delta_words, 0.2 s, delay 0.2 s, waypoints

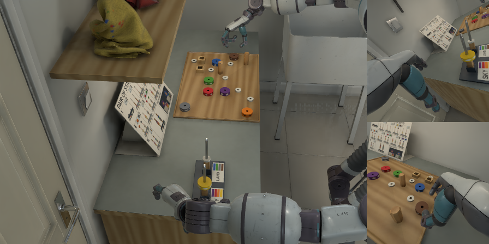R 231 1157 1877, -3 93 -37, -100 -5 -3, 34, tips 23 20 139, 23 96 140, 9 54 93. L -73 1075 760, -15 97 21, 57 26 -78, 119, tips 22 14 152, 30 -130 154, 6 -130 154. Base. Camera 1225, -3 67 74, 100 4 0

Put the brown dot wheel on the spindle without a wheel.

R down 44 near 16 tipaway 0 close 1t500500500i500500500m500500500 L left 1 down 1 tipaway 0m500500500 B500500500
